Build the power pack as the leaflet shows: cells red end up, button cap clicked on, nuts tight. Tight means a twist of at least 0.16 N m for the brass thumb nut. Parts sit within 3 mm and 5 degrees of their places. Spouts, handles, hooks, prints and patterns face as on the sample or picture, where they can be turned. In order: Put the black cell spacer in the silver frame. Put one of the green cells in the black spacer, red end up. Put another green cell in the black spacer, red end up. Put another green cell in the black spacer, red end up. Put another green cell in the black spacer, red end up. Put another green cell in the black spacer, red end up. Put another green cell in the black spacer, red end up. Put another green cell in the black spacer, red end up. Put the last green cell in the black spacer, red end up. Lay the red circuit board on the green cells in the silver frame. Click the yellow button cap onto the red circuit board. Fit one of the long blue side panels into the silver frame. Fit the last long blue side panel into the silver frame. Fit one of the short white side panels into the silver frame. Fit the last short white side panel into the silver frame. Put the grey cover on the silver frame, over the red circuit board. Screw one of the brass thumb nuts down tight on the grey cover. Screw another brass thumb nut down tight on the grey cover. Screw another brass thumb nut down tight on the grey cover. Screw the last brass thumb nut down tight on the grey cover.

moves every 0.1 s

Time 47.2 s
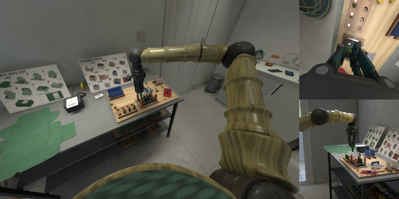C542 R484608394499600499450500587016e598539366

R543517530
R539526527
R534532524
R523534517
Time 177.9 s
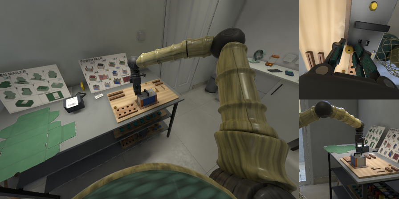C543 R475624408500600499542499409032e581528367

R499500499500448500500
R500500499500447500500e507516504
R500500500500448500500
R500500500500448500500
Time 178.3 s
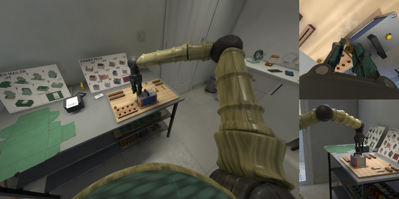C542 R475624408500600499594500465032e584534369

R499499500500447500500
R499500499499447500500
R500500500499448500500e504515504
R500500500500448500500
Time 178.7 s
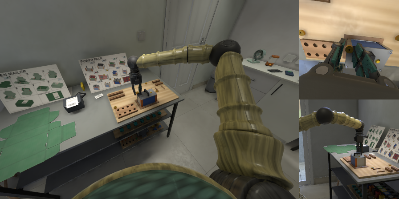C542 R475623408500600499591500541032e586539370

R500501499500448501500
R499500499500448501500
R500500500500448500500
R500500500500447500500e503511502
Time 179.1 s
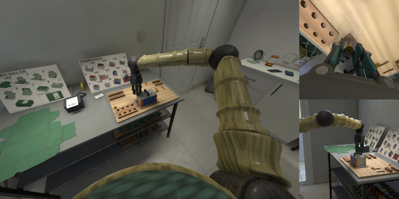C542 R475624408500600499535501594032e587544371

R500499500500447500500
R500500500500448500500
R499499500500448500500
R499500499500448500500e501510502
